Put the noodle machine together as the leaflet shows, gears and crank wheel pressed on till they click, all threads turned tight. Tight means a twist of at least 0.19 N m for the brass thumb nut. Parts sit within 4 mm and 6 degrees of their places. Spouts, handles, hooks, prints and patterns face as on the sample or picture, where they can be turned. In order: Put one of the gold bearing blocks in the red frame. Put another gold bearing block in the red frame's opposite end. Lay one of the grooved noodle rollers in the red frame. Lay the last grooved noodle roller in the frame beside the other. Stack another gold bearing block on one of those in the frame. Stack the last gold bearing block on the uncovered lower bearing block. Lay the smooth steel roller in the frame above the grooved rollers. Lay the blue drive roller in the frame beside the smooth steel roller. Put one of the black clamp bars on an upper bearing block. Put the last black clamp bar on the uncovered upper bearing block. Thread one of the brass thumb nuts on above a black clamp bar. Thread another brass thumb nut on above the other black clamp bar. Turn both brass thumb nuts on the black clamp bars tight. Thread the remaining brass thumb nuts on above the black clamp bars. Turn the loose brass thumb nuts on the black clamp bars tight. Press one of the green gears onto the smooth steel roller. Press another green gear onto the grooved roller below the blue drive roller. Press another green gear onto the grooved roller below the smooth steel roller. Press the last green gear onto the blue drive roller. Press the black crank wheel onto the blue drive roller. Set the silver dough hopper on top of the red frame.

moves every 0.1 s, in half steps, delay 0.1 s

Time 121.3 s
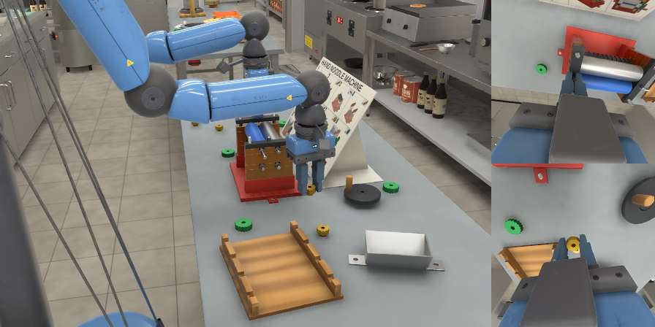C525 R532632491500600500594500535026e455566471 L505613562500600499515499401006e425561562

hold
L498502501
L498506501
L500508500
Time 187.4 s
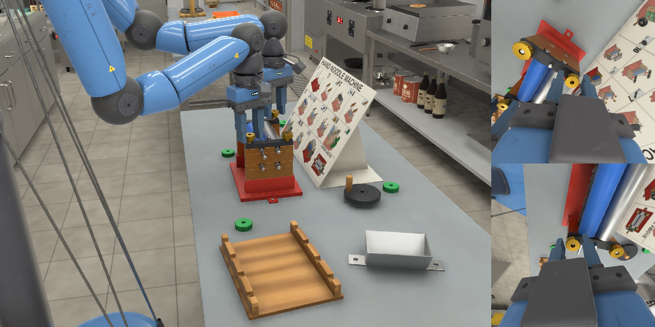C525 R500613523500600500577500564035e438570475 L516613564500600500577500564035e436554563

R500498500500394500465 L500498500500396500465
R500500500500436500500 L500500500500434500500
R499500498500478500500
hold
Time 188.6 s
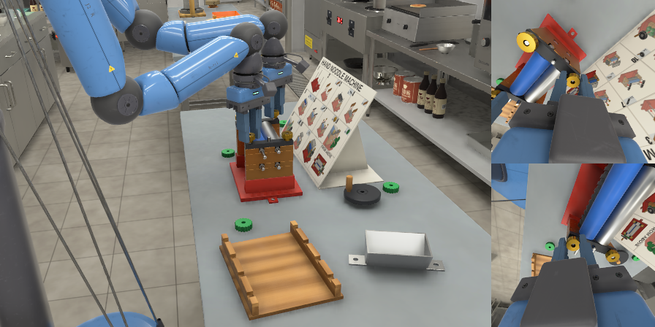C525 R500613523500600500581500559026e438570475 L516613564500600500580500559026e436554563

R500500500500614500500 L499500503500614500500
R500500500500614500500 L499500503500614500500
R500500500500612500500 L499500503500614500500
R501500502500612500500 L499500503500614500500
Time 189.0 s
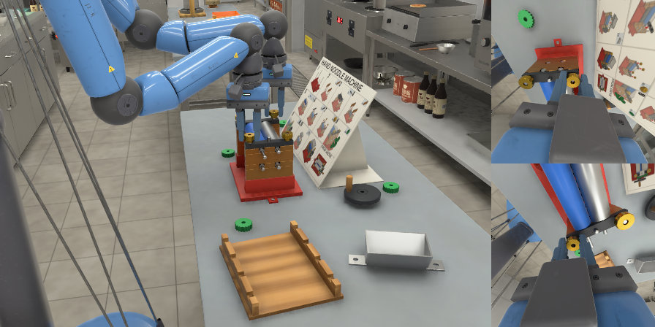C525 R500613523500600500597500477026e438571475 L516613564500600500597500478026e437553563

R501500502500614500500 L499500503500614500500
R501500502500614500500 L499500503500614500500
R501500502500614500500 L499500503500614500500
R500500500500614500500 L499500503500614500500
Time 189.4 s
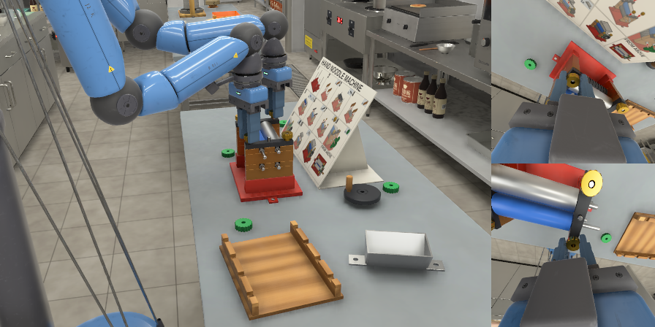C525 R500613523500600500546500411026e438571475 L516613564500600500546500411026e437553563

R500500500500614500500 L499500503500614500500
R500500500500614500500 L499500503500616500500
R500500500500612500500 L499500503500616500500
R502500499500612500500 L499500503500614500500
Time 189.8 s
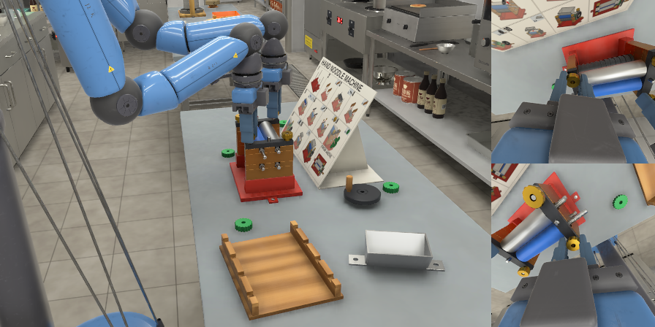C525 R500613523500600500463500407026e437571475 L516613564500600500463500407026e437554563

R502500499500614500500 L499500503500614500500
R502500499500614500500 L499500503500614500500
R500500500500614500500 L499500503500614500500
R500500500500614500500 L499500503500614500500
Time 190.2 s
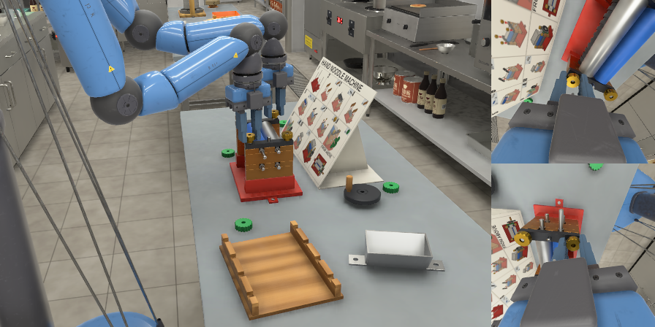C525 R500613523500600500405500467026e438571475 L516613564500600500405500468026e436554563

R500500500500614500500 L499500503500614500500
R500500500500614500500 L499500503500616500500
R500500500500606500500 L499500503500608500500
R500500500500566500500 L499500503500566500500
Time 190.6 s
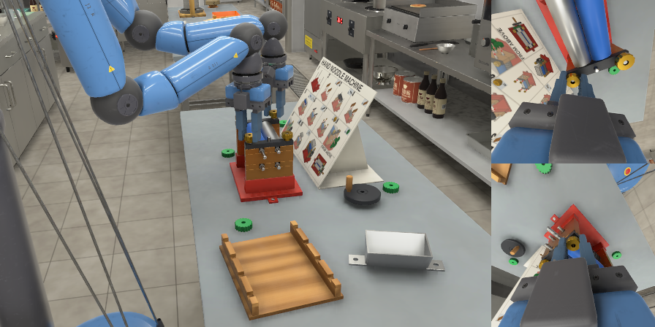C525 R500613523500600500414500550026e438571475 L516613564500600500414500551026e436554563

L499500503500524500500
hold
R500500500500500500500
R500500500500500500510 L499500503500500500510
L499500503500500500509
hold
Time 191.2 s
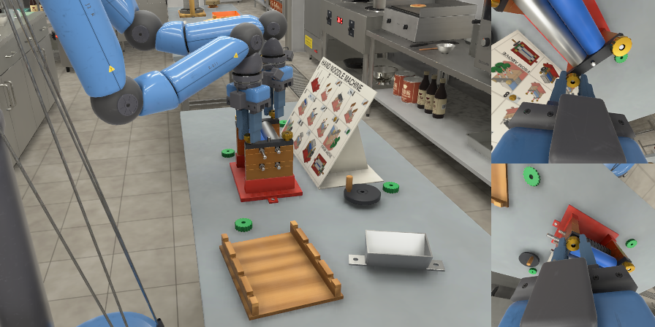C525 R500613523500600500425500566026e438570475 L516613564501600500425501567026e436554563

hold
hold
hold
R500500500500492500500 L500498500500492500500
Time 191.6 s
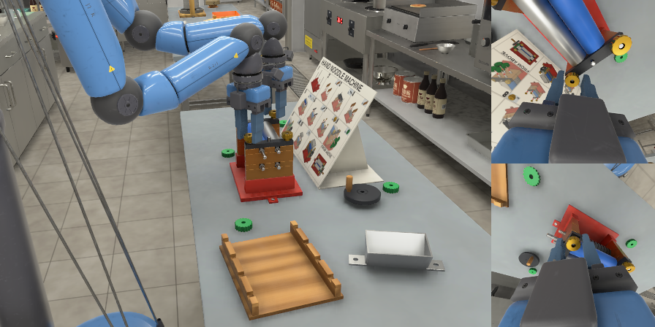C525 R500613523500600500425500566036e438571475 L516613564500600500425501567035e436554563

R499500498500452500500 L499498498500452500500
R500498500500410500500 L499498498500408500500
R500498500500392500500 L500500500501390502500
R500500500500386500500 L500500500500388500500
